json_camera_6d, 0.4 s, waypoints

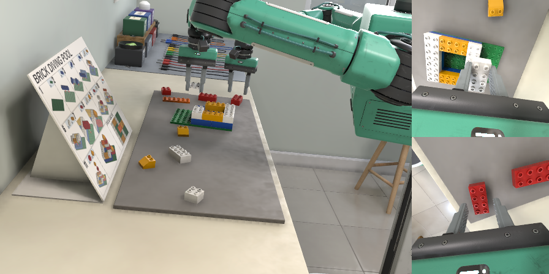R 115 -171 1731, -10 93 36, -96 -18 19, 46. L -34 -151 1454, -11 93 36, -99 -12 2, 30. Base. Camera 523, 10 -93 -37
{"right": {"position": [0.115, -0.171, 1.731], "rotation": [-0.244, 0.329, -0.912, -0.964, -0.183, 0.192], "gripper": 0.046}, "left": {"position": [-0.034, -0.151, 1.454], "rotation": [-0.058, 0.353, -0.934, -0.993, -0.119, 0.017], "gripper": 0.030}, "base": [0.000, 0.000, 0.000]}

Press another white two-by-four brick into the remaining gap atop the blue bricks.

{"right": {"position": [0.115, -0.171, 1.731], "rotation": [-0.244, 0.328, -0.913, -0.964, -0.183, 0.192], "gripper": 0.046}, "left": {"position": [-0.017, -0.135, 1.521], "rotation": [-0.097, 0.351, -0.931, -0.990, -0.135, 0.053], "gripper": 0.001}, "base": [0.000, 0.000, 0.000]}
